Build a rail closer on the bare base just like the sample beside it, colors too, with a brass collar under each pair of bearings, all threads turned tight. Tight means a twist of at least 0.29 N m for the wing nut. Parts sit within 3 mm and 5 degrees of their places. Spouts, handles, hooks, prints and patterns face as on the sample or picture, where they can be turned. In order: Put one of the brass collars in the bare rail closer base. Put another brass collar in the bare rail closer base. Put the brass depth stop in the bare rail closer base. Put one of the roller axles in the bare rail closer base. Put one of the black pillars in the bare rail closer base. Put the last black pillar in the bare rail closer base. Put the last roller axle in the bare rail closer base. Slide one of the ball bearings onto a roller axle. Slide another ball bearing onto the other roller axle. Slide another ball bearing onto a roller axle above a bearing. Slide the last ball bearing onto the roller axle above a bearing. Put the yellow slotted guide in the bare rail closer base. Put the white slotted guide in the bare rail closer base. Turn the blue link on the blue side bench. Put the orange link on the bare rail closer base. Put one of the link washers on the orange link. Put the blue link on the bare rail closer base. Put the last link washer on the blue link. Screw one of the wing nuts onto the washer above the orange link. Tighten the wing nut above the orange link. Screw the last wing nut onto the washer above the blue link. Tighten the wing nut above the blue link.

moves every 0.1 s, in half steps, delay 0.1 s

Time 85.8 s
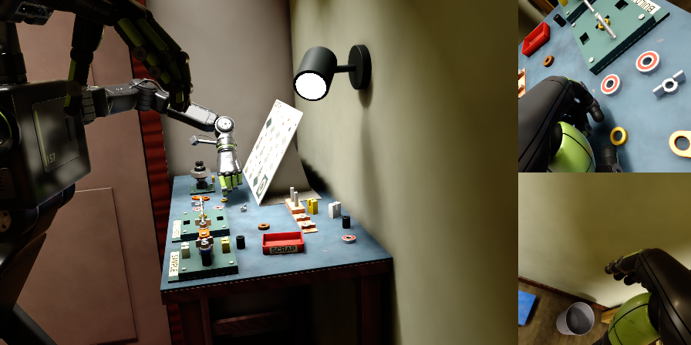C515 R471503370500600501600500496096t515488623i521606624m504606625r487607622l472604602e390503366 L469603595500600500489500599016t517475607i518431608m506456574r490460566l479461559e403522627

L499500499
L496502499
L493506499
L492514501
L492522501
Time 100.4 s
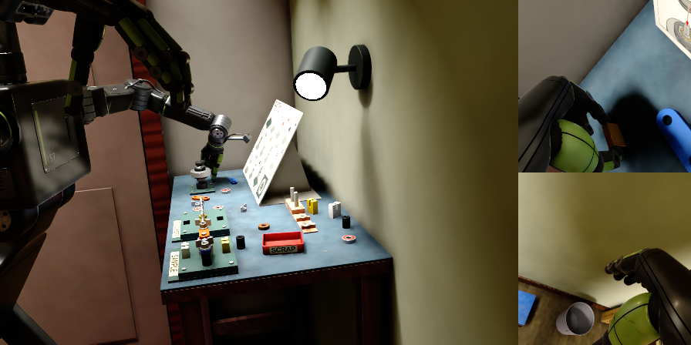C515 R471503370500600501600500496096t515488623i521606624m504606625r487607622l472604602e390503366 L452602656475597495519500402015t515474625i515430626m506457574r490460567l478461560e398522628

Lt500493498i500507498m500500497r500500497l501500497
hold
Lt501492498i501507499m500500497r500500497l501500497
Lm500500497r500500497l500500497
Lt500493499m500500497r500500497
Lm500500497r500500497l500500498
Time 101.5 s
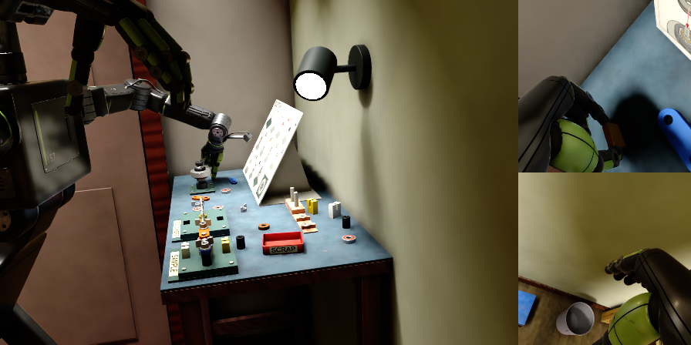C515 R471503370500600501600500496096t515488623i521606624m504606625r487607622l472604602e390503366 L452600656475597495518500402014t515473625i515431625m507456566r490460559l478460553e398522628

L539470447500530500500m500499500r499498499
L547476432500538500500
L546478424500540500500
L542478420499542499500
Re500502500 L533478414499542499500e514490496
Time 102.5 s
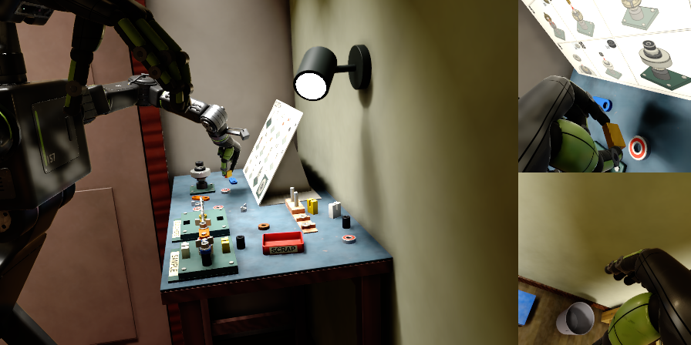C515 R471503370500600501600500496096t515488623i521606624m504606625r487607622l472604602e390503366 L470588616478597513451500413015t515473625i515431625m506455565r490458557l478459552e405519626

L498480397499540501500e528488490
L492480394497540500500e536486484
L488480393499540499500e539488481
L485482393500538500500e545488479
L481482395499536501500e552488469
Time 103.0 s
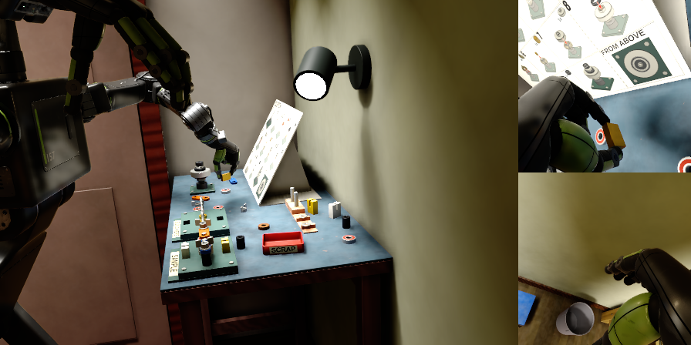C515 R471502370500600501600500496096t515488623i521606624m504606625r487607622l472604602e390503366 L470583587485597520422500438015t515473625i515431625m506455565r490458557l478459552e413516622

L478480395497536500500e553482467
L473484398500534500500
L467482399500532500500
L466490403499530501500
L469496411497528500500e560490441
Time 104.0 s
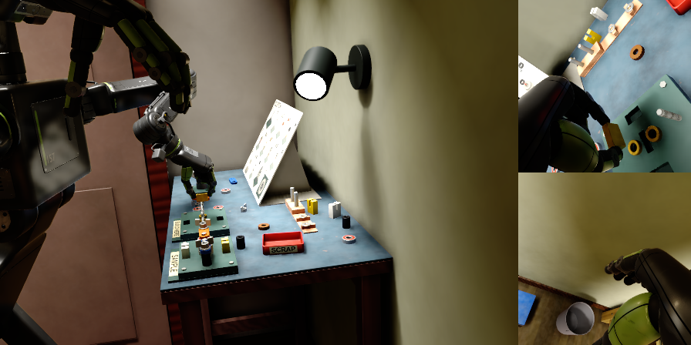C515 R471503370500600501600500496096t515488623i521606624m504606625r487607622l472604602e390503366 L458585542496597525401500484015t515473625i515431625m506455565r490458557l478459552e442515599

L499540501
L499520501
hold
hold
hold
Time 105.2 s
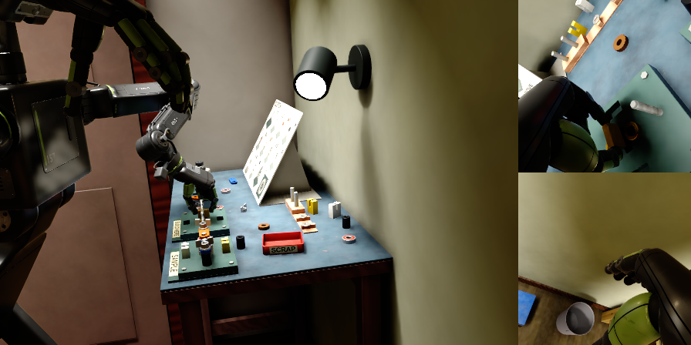C515 R471503370500600501600500496096t515488623i521606624m504606625r487607622l472604602e390503366 L458595542496597525401500484015t515473625i515431625m506455565r490458557l478459552e443522598

L495506503500498500500e504498496
L495508503500496500500t501493498
L496508502
L497510500
L499510501
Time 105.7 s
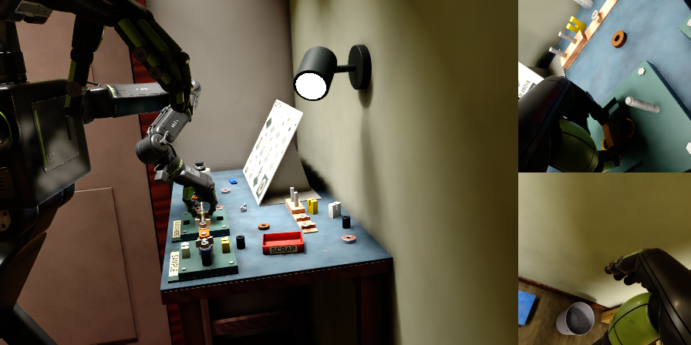C515 R471503370500600501600500496096t515488623i521606624m504606625r487607622l472604602e390503366 L457597542495597525402500482015t515473624i515431625m506455565r490458557l478459552e444522597

L499508501
L497508503
L497508503
L499504501
L499498501
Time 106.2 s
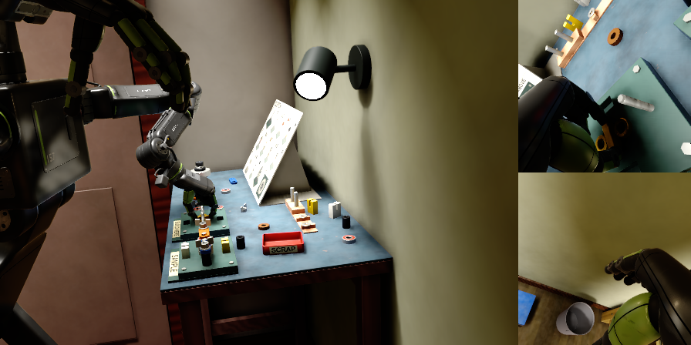C515 R471503370500600501600500496096t515488623i521606624m504606625r487607622l472604602e390503366 L457599542496597525402500482015t515473624i515432625m506455565r490458557l478459552e444524597

hold
hold
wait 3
Lt501495499i501505499
Lt500499500i500501500
Lt500502500i500498500
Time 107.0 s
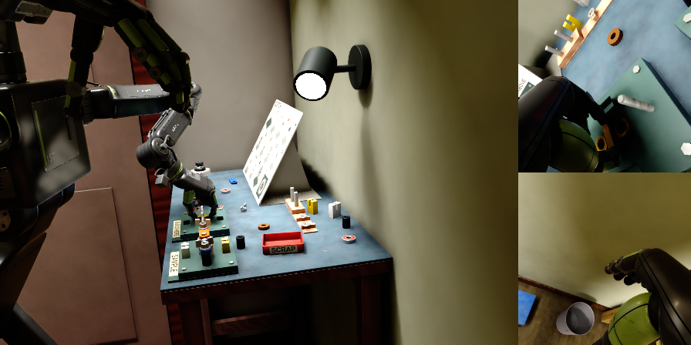C515 R471503370500600501600500496096t515488623i521606624m504606625r487607622l472604602e390503366 L457599542495597525402500483015t515473624i515431625m507455565r490458557l478459552e444524597

Lt500504500i500496500
Li500496500
hold
hold
hold
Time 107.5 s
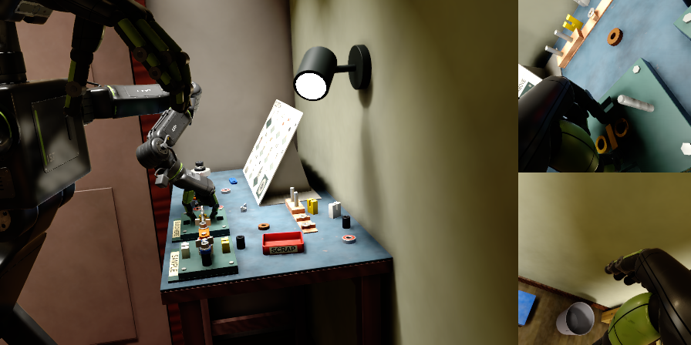C515 R471503370500600501600500496096t515488623i521606624m504606625r487607622l472604602e390503366 L457599542495597525402500483021t515477624i515427625m506455565r490458557l478459552e444524597

L497496503
L499490501
L504482504t500495500i500505500m500501509r501502509l501502508
L517474507497498500500
L533470514496498499500t500495500i500505500
L554470521493498496500t500499500l500500501
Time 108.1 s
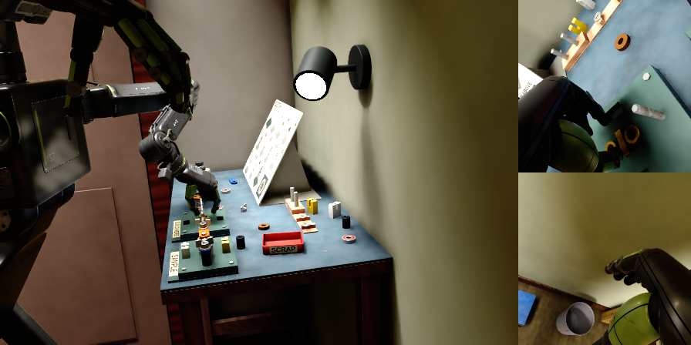C515 R471503370500600501600500496096t515488623i521606624m504606625r487607622l472604602e390503366 L460595543495597524402500482015t515473624i515431626m507457573r491460565l479461559e443522598

L572474527490496496500t500495499i500506499m500500499r499500499l500499498
L584480529489496498500t500499500i500502500m500500501r499500500l500499500e475480526
L590482529489496498500t500496499i500505499m500500499r500500499l500500499e483480517
L591484530490496496500t500502500i500499500m500500501r500500501l500500501
L591484533488496495500
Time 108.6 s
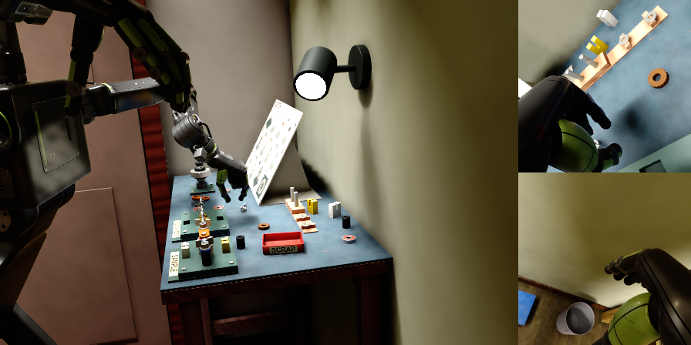C515 R471503370500600501600500496096t515488623i521606624m504606625r487607622l472604602e390503366 L482589549497599515402500478008t515470624i515436625m507457573r490460565l479461559e436516606

L588486533488496495500
L590484531490496496500e504496496
L590484531489496498500e509492490
L588484530488496495500
L578488526490496496500
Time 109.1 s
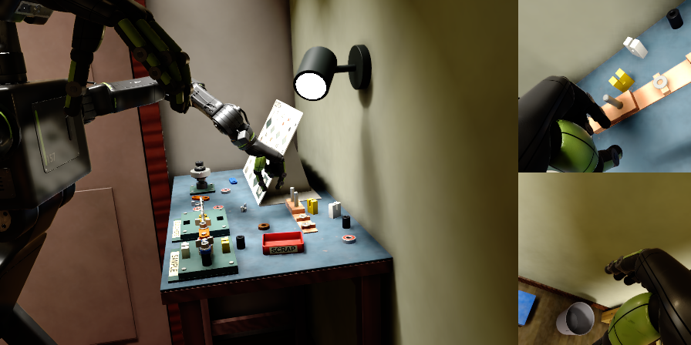C515 R471503370500600501600500496096t515488623i521606624m504606625r487607622l472604602e390503366 L507585557499600504403500475012t515472624i516434625m507457574r490460566l478461560e436515606

L565494523491496498500
L545500516
L526504510
L510502506
hold
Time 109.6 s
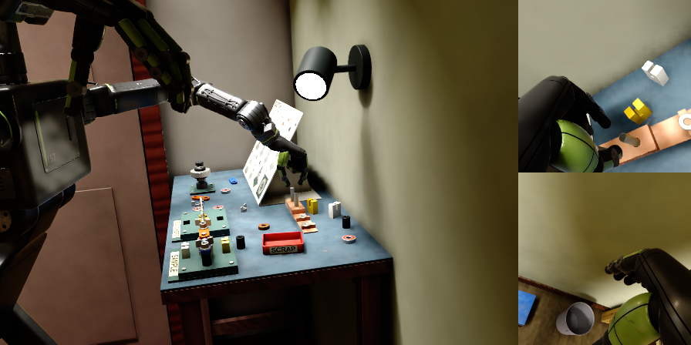C515 R471503370500600501600500496096t515488623i521606624m504606625r487607622l472604602e390503366 L521585561500600499404500473012t515472624i516434625m507457574r490460566l478461560e439517603

L499498501499498499500
hold
hold
L499506499
L498516496
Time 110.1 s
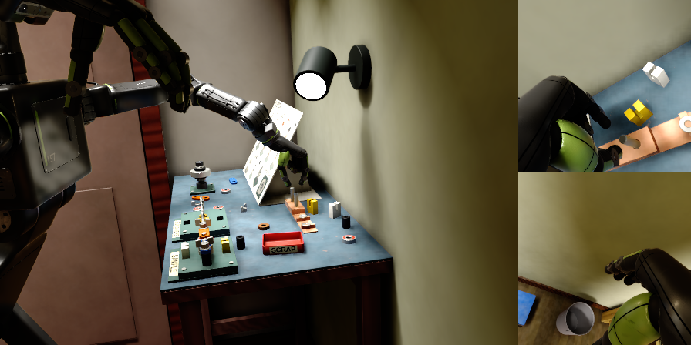C515 R471503370500600501600500496096t515488623i521606624m504606625r487607622l472604602e390504366 L522585561500600499404500472012t515472624i516434625m507457574r490460566l478461560e439517602

L501528496
L500536497
L499536499501500499500e509512490
L499530501
L497516503
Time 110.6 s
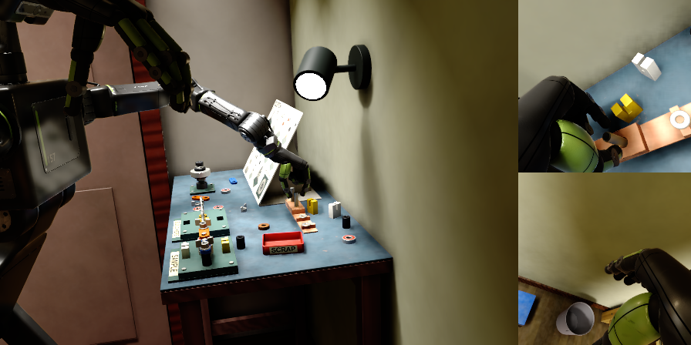C515 R471503370500600501600500496096t515488623i521606624m504606625r487607622l472604602e390503366 L522594560501600500404500472012t515472624i516434625m507457574r490460566l478461560e441520600

hold
hold
Lt500496500i500504500
hold
Li500504500
Lt500497500i500504500
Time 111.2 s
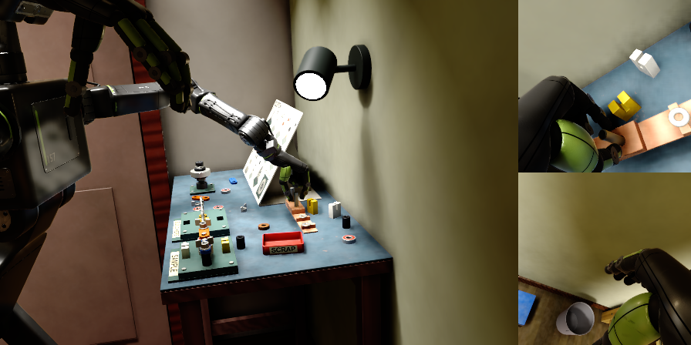C515 R471503370500600501600500496096t515488623i521606624m504606625r487607622l472604602e390503366 L522595560501600500404501472008t515469624i516437625m507457574r490460566l478461560e441521600

Li500504500
Lt499497500i500504500
Lt500497500i501504500
Lt500497500i501505500
Lt500498499i500503499r500500499
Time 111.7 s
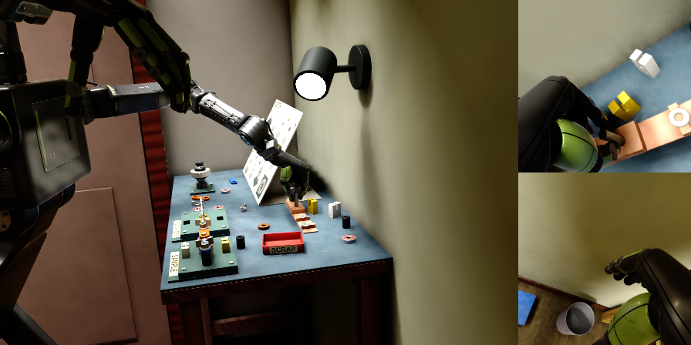C515 R471503370500600501600500496096t515488623i521606624m504606625r487607622l472604602e390503366 L522595560501600500404501472002t515466624i516442626m507457574r490460566l478461560e441521600

Lt501495498i501506497m500500497r500500497l500500498
Li501505498l501500497
Lt501493498i501506498m500500497r500500497
Lm500500497r500500497l501499498
Lm500500497r500500497l500500498
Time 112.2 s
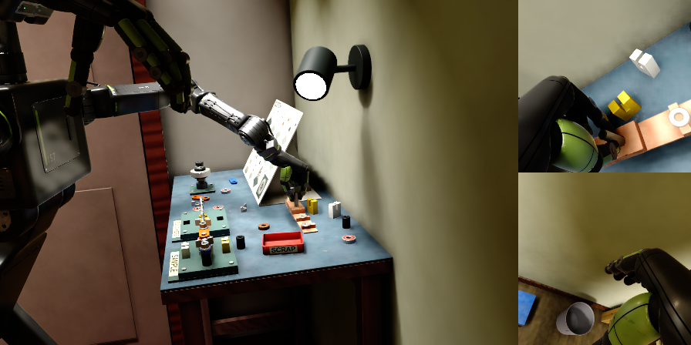C515 R471503370500600501600500496096t515488623i521606624m504606625r487607622l472604602e390503366 L522595560501600500404501472001t515466624i516443625m507457571r490460563l479461557e441521600

Lm500500497r500500497l500500498
L499496501m500500497l500500498
L499488501
L499474501m500499498r500499499l500499498
L499456501
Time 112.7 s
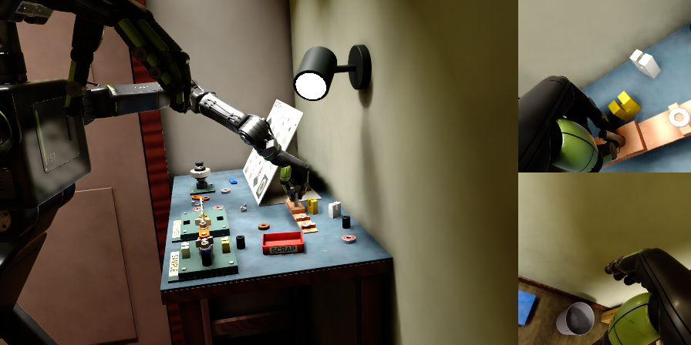C515 R471503370500600501600500496096t515488623i521606624m504606625r487607622l472604602e390503366 L522595560501600500404501472001t515466624i516443625m507456567r490460560l478460554e441521600

L494442500500502500500
L483442495500508500500r500499499
L468448491500516500500e479470521
L447466485499526501500
L426484478499536501500
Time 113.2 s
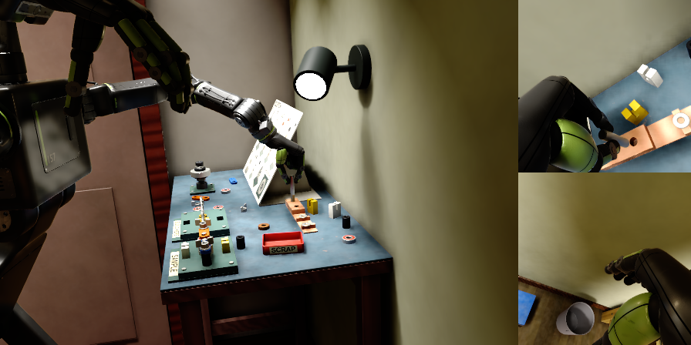C515 R471503370500600501600500496096t515488623i521606624m504606625r487607622l472604602e390504366 L519581558501600500402501478001t515466624i516443625m507455566r490458558l478459553e438515604

L415496473500544500500
L409504470500548500500
L406506470499548501500e454502537
L405508469499548501500e457500531
L406508467499548501500
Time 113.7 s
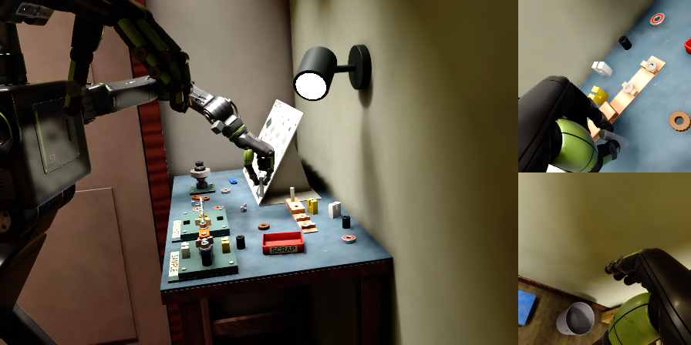C515 R471503370500600501600500496096t515488623i521606624m504606625r487607622l472604602e390503366 L496580551501600499402501518001t515466624i516443625m507455566r490458558l478459552e425515615

L405510469500548503500
L405504469499548501500
L406506470499548501500
L415510473499544501500
L428514476499538501500
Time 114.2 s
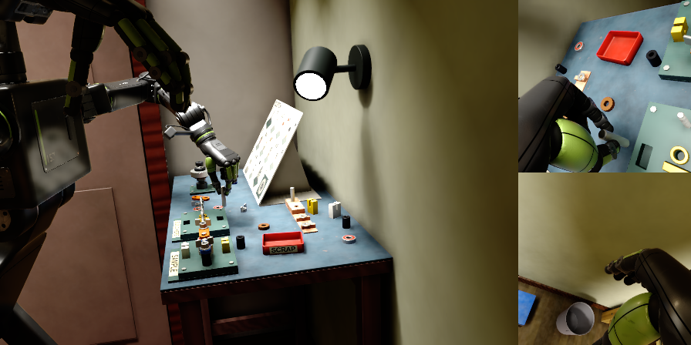C515 R471503370500600501600500496096t515488623i521606624m504606625r487607622l472604602e390503366 L471583542500600499419500559001t515466624i516443625m507455566r490458558l478459552e414516622

L448518483500526500500e493502502
L468516491500516500500
L486508495
L494502500499502501500
hold
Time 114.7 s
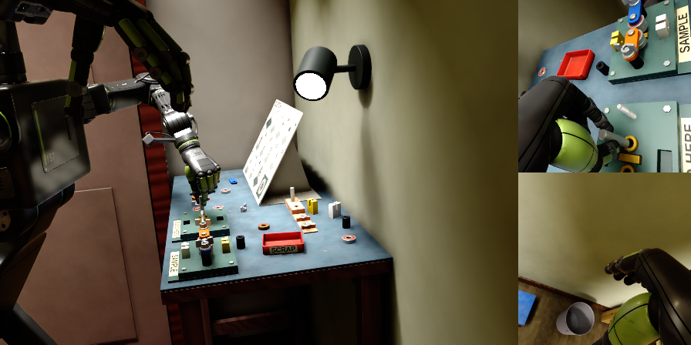C515 R471503370500600501600500496096t515488623i521606624m504606625r487607622l472604602e390503366 L459587538500600499434500575001t515466624i516443625m507455566r490458558l478459552e412517623

hold
L499498501
L500502500
L501508499
L500510500
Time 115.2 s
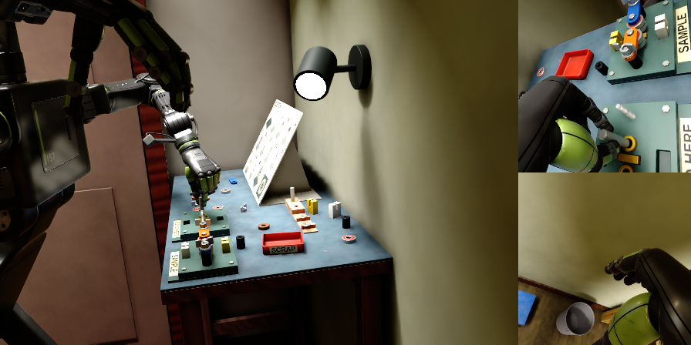C515 R471503370500600501600500496096t515488623i521606624m504606625r487607622l472604602e390503366 L459587538499600499435500576001t515466624i516443625m507455566r490458558l478459552e412518623

L499508501
L499508501
L499508501
L497508500
L497508500
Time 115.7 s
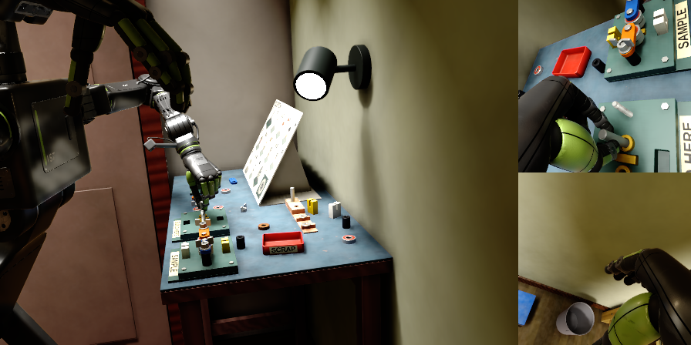C515 R471503370500600501600500496096t515488623i521606624m504606625r487607622l472604602e390503366 L459590538499600499434500576001t515466624i516443625m507455566r490458558l478459552e413519623

L499510501
L499510501
L499508501
L499508501
L499508501
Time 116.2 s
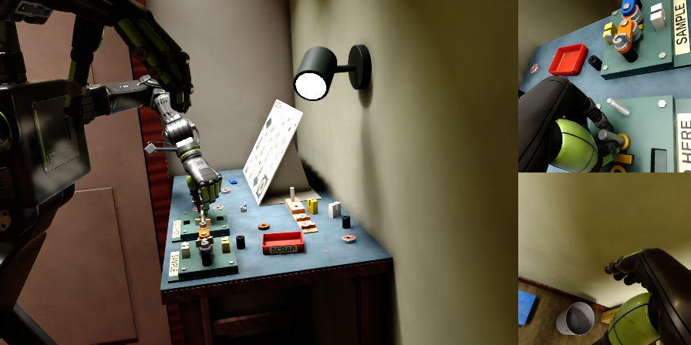C515 R471503370500600501600500496096t515488623i521606624m504606625r487607622l472604602e390503366 L459593537499600499435500576001t515466624i516443625m507455566r490458558l478459552e414520622

L499508501
L497506503
hold
hold
hold
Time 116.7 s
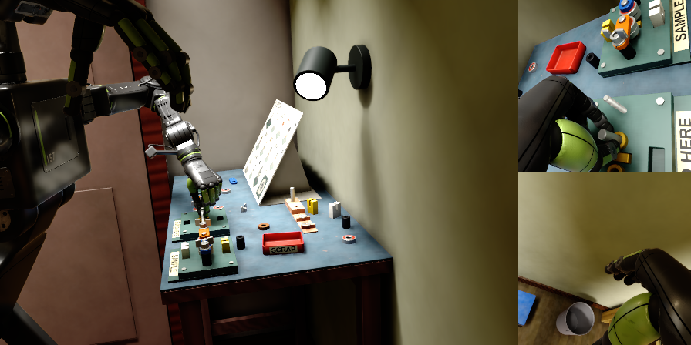C515 R471503370500600501600500496096t515488623i521606624m504606625r487607622l472604602e390503366 L459595538499600499435500576001t515466624i516443625m507455566r490458558l478459552e414521622

L499500501t501495499i500504499
Lt500499500i500501500
Lt500501500i500499500
Lt500503500i500497500
hold
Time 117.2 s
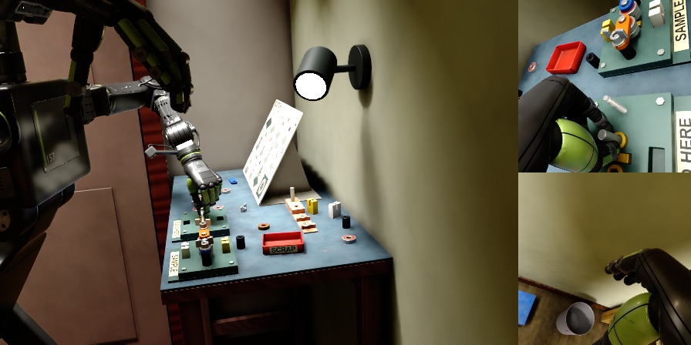C515 R471503370500600501600500496096t515488623i521606624m504606625r487607622l472604602e390503366 L459595538499600499435500576003t515467624i516442625m507455566r490458558l478459552e414521622

hold
Lt500499500i499497500m500500502r500500502l500500502
Lt500500501m500501505r500500503l501502503
L497496500m500500504r500500504l501503503
L497488500t500501500i500499500l501502503
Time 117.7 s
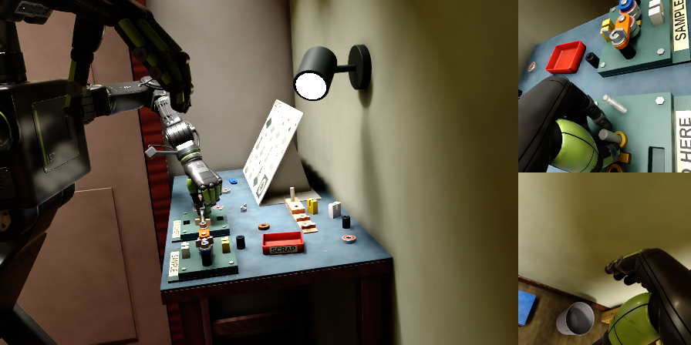C515 R471503370500600501600500496096t515488623i521606624m504606625r487607622l472604602e390503366 L459595538499600499435500576006t515468624i515438625m507456569r490458561l479460555e414521622

L500476500i500499500m499500502r500500502l500500502
L501462499r500500502l500500502
L507454493500504500500t500507500i500493500m500500502
L520458475500510500500m500500502r500500502l500500502
L533472457500516500500m500500502r500501501e556472470
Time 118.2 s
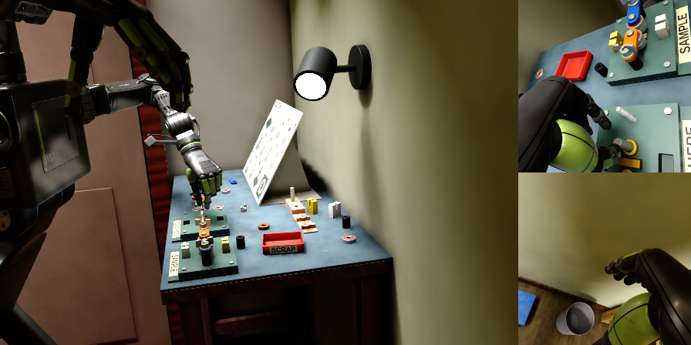C515 R471503370500600501600500496096t515488623i521606624m504606625r487607622l472604602e390503366 L460587536500600499436500577012t515472624i516434625m506456572r490458564l479462558e414518622

L547492440501522499500r500501501
L558510428501528499500m500501501r500501501l500499501
L563518423499530499500
L563518423499530499500
L558518428499528499500
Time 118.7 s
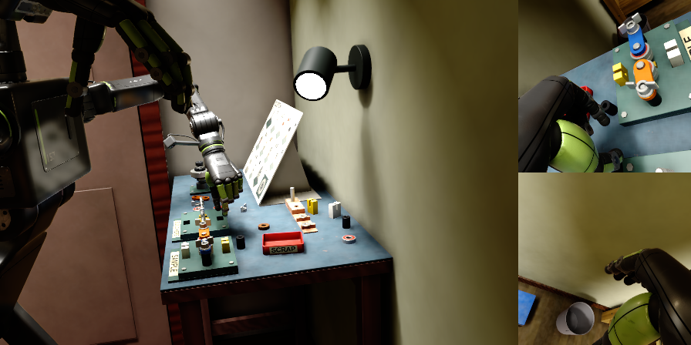C515 R471503370500600501600500496096t515488623i521606624m504606625r487607622l472604602e390503365 L475588517500600500456500590017t515476624i516431625m506457574r490460566l478461560e434514608

L549520439499524499500
L534518455499518499500
L521514473499510499500
L509506490499504499500
hold
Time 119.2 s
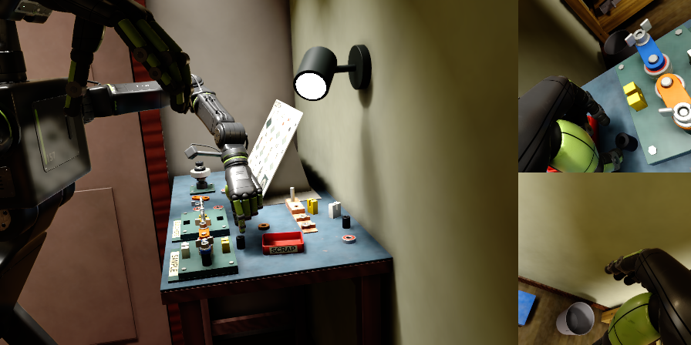C515 R471503370500600501600500496096t515488623i521606624m504606625r487607622l472604602e390503365 L486593504500600499472501596017t515476624i516431625m506457574r490460566l478461560e447519592

hold
hold
L496504504
L496512504
L496522504e504502496
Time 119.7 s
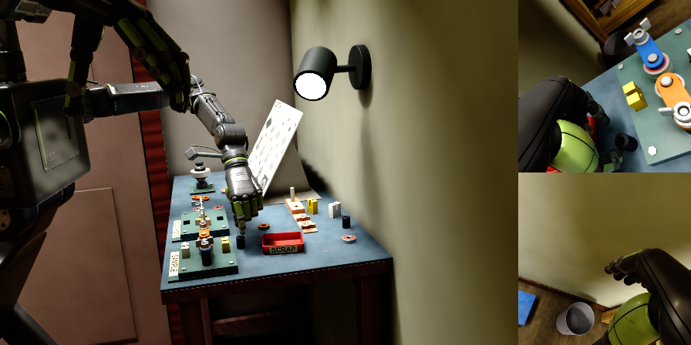C515 R471503370500600501600500496096t515488623i521606624m504606625r487607622l472604602e390503365 L486593504500600499472501596017t515476624i516431625m506457574r490460566l478461560e447520592

L495528503e504508493
L495526503
L497520503
hold
L499502501
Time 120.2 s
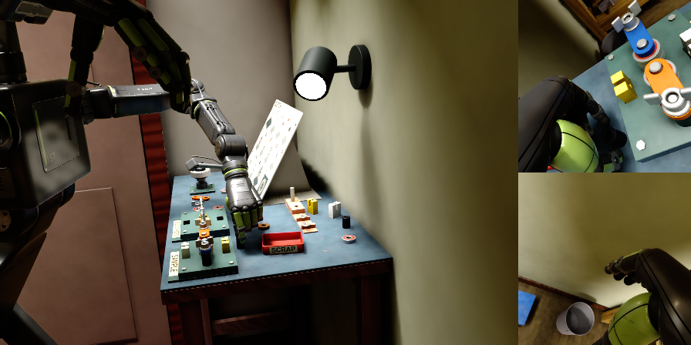C515 R471503370500600501600500496096t515488623i521606624m504606625r487607622l472604602e390503366 L485600505500600499472501596017t515476624i516431625m506457574r490460566l478461560e448523591

L497498500
Lt500495500i499504500
hold
Lt500495500i500505500
Lt500496500i501505500
Lt500496500i501505500
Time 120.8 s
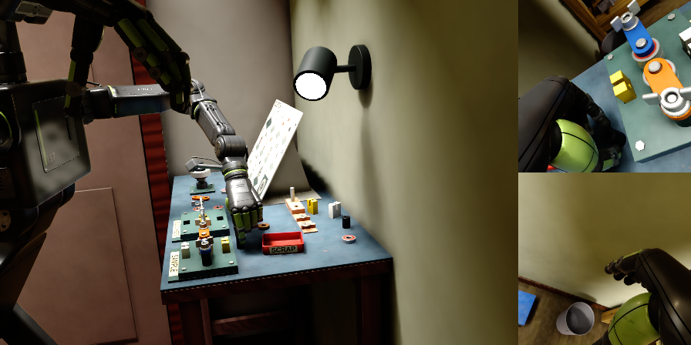C515 R471503370500600501600500496096t515488623i521606624m504606625r487607622l472604602e390503366 L485600505500600499472501596010t515471624i515435625m506457574r490460566l478461560e448523591

Lt500496500i500505500
Lt500498499i500503499
Lt500495498i500506498m500500498r500500498l501500497
Li501505498m500500497r500500497
Lt500493499i501506499m500500497
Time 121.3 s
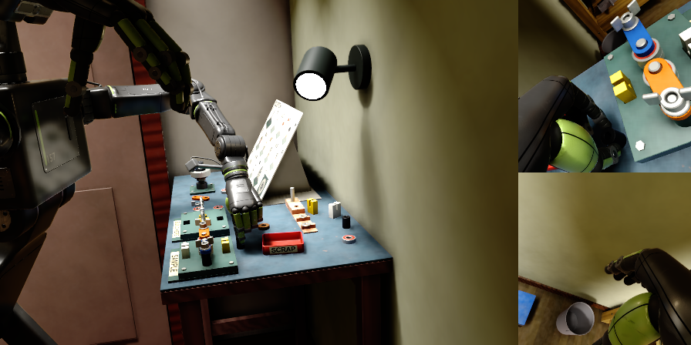C515 R471503370500600501600500496096t515488623i521606624m504606625r487607622l472604602e390503366 L485600505500600499472501596007t515469624i515438625m506457573r490460565l479461558e448523591

Lm500500497r500500497l500500498
Lm500500497r500500497l500500498
Lm500500497l500500498
L499494501
L499484501i501507498m500499498r499499499l500499499
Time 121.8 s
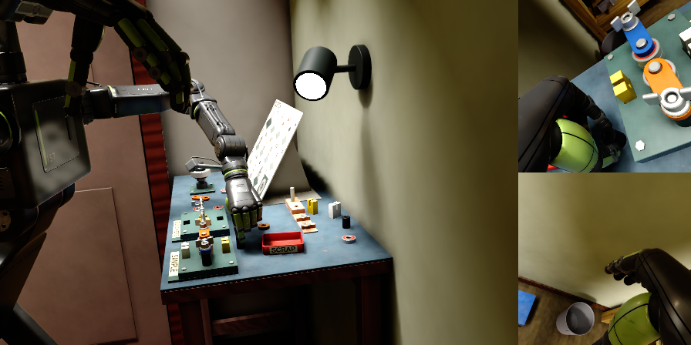C515 R471503370500600501600500496096t515488623i521606624m504606625r487607622l472604602e390503366 L485600505500600499472501596007t515469625i515438626m507457568r491460561l479461555e448523591

L496470504
L492454509501496499500
L483448517500490500500
L469450529500482500500
L456458541500476500500e467454540
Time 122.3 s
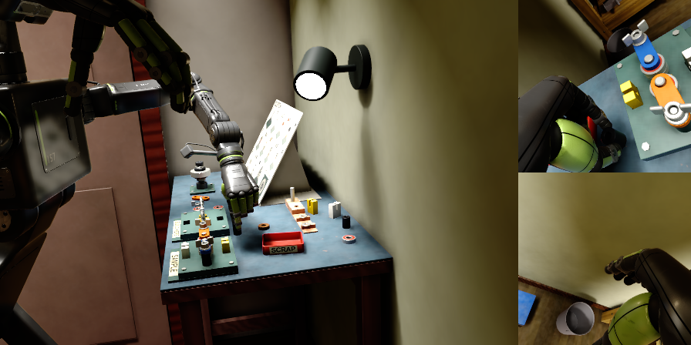C515 R471503370500600501600500496096t515488623i521606624m504606625r487607622l472604602e390503366 L483590507500600499467501594007t515469625i516438626m507456567r490459560l478460554e446518594

L445464550500470500500e456464549
L439468553500466500500
L440472556500464500500
L442476553499464501500
L448484547500468503500
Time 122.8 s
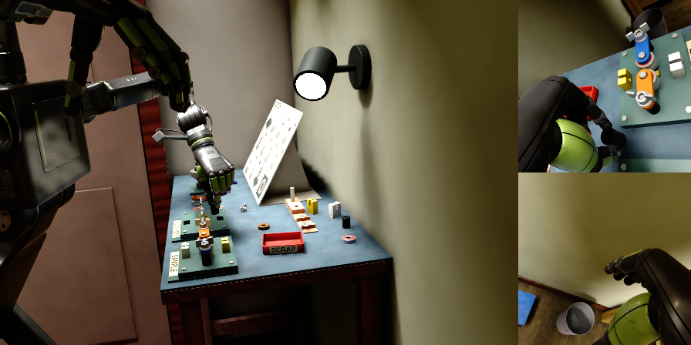C515 R471503370500600501600500496096t515488623i521606624m504606625r487607622l472604602e390503366 L468582521501600499441501580007t515469625i516438626m507456567r490459560l478460554e432511609

L460492536501476501500
L474502523500486500500
L487504512500492500500
L495502506
hold
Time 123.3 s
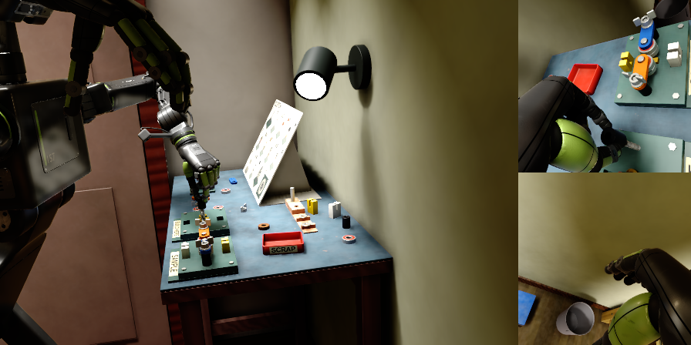C515 R471503370500600501600500496096t515488623i521606624m504606625r487607622l472604602e390503366 L460581528501600499428501569007t515469625i516438626m507456567r490459560l478460554e423514617

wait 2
L496500502
L496504502
L496506502
L499508501
L499510501
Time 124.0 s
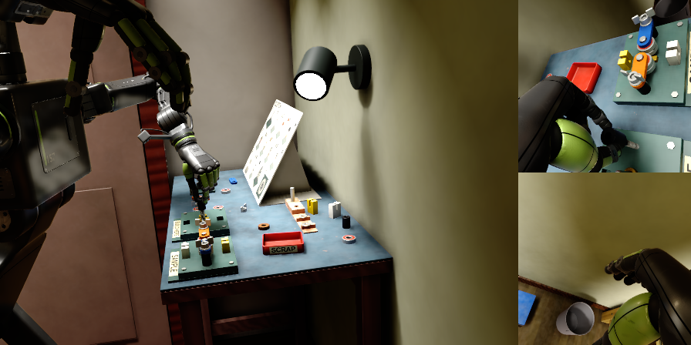C515 R471503370500600501600500496096t515488623i521606624m504606625r487607622l472604602e390503366 L460582528501600499428501570007t515469625i516438626m507456567r490459560l478460554e423514617

L499510501
L499508501
L497508503
L497510503
L499510501
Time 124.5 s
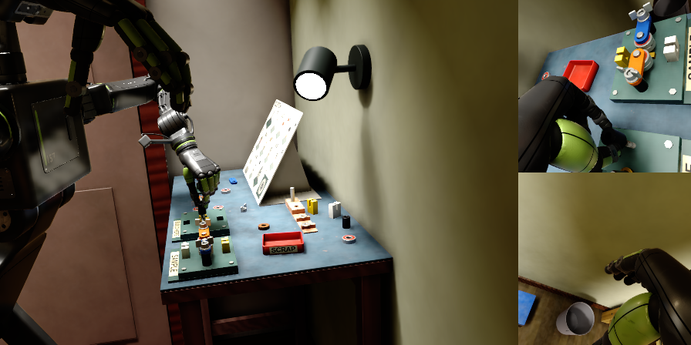C515 R471503370500600501600500496096t515488623i521606624m504606625r487607622l472604602e390503366 L460585528500600499428501570007t515469625i516438626m507456567r490459560l478460554e423516617

L499508501
L499508501
L497510500
L497510500
L499508501
